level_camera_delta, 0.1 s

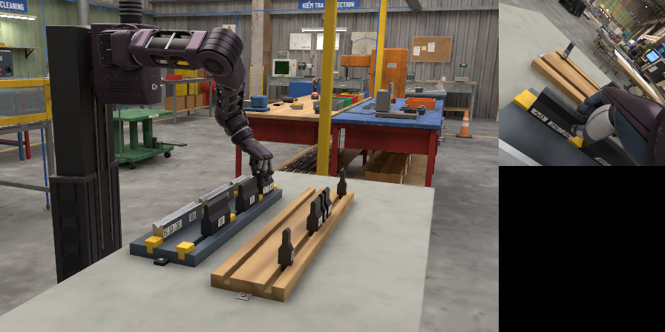R 38 324 1278, 0 100 0, 91 0 -41, 7, tips 13 28 104, 20 48 105, 6 49 105, -9 36 47, -18 35 43. Base. Camera 404, 0 22 98, 100 -2 0

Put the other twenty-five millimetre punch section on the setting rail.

R500503499500500500493t503515495i498491496m499493496r500499501l500500500 B500500500
